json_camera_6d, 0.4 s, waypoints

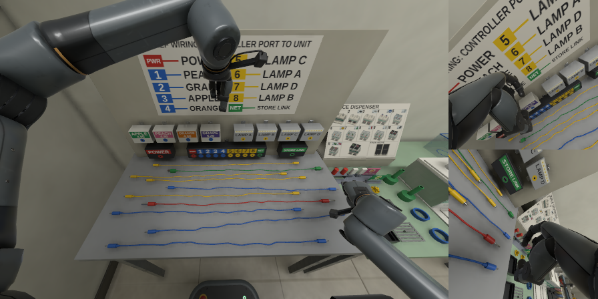R 472 189 555, 48 60 65, 21 -79 57, 15, tips 17 24 108, 26 69 109, 6 43 75, -13 40 67. L -2 -137 471, 0 72 70, 3 70 -72, 15, tips 17 -24 108, 26 -68 109, 6 -44 75, -13 -41 67. Base. Camera 617, 0 -71 -70
{"right": {"position": [0.472, 0.189, 0.555], "rotation": [-0.853, 0.137, 0.504, 0.212, -0.791, 0.573], "gripper": 0.015, "thumb": [0.017, 0.024, 0.108], "index": [0.026, 0.069, 0.109], "middle": [0.006, 0.043, 0.075], "ring": [-0.013, 0.040, 0.067]}, "left": {"position": [-0.002, -0.137, 0.471], "rotation": [1.000, -0.019, 0.020, 0.027, 0.699, -0.715], "gripper": 0.015, "thumb": [0.017, -0.024, 0.108], "index": [0.026, -0.068, 0.109], "middle": [0.006, -0.044, 0.075], "ring": [-0.013, -0.041, 0.067]}, "base": [0.000, 0.000, 0.000]}

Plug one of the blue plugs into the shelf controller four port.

{"right": {"position": [0.477, 0.265, 0.606], "rotation": [-0.632, 0.326, 0.703, 0.146, -0.841, 0.521], "gripper": 0.016, "thumb": [0.018, 0.024, 0.108], "index": [0.026, 0.068, 0.109], "middle": [0.006, 0.044, 0.075], "ring": [-0.013, 0.040, 0.066]}, "left": {"position": [-0.002, -0.137, 0.471], "rotation": [1.000, -0.019, 0.019, 0.027, 0.699, -0.715], "gripper": 0.016, "thumb": [0.017, -0.024, 0.107], "index": [0.026, -0.068, 0.108], "middle": [0.006, -0.044, 0.074], "ring": [-0.013, -0.040, 0.066]}, "base": [0.000, 0.000, 0.000]}
